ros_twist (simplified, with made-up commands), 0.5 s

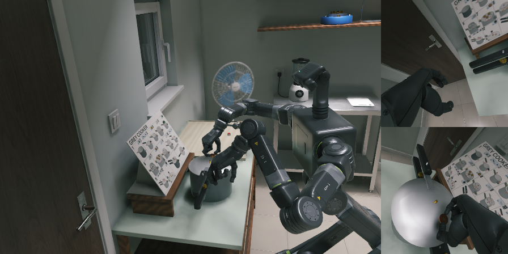R 475 -176 175, 1 1 -100, 87 49 2, 13, tips 18 27 107, 18 65 109, 6 45 65, -10 42 58, -22 41 53. L 460 260 304, 0 0 -100, -100 -2 0, 44, tips 15 -17 124, 24 -76 125, 6 -77 126, -10 -41 66, -21 -39 60. Base. Camera 545 1216 911, 2 -93 -38, -100 1 -7

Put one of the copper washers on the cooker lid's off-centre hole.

right_twist: {linear: {x: 0.001, y: 0.001, z: -0.022}, angular: {x: 0.00, y: 0.00, z: 0.00}}
right_gripper: {position: 0.000}
right_thumb: {thumb_x: -0.003, thumb_y: 0.000, thumb_z: 0.001}
right_index: {index_x: 0.000, index_y: 0.000, index_z: 0.000}
right_middle: {middle_x: 0.000, middle_y: 0.000, middle_z: 0.000}
right_ring: {ring_x: 0.000, ring_y: 0.000, ring_z: 0.000}
right_little: {little_x: 0.000, little_y: 0.000, little_z: 0.000}
left_twist: {linear: {x: 0.000, y: 0.000, z: 0.000}, angular: {x: 0.00, y: 0.00, z: 0.00}}
left_gripper: {position: 0.044}
left_thumb: {thumb_x: 0.000, thumb_y: 0.000, thumb_z: 0.000}
left_index: {index_x: 0.000, index_y: 0.000, index_z: 0.000}
left_middle: {middle_x: 0.000, middle_y: 0.000, middle_z: 0.000}
left_ring: {ring_x: 0.000, ring_y: 0.000, ring_z: 0.000}
left_little: {little_x: 0.000, little_y: 0.000, little_z: 0.000}
cmd_vel: {linear: {x: 0.000, y: 0.000}, angular: {z: 0.000}}
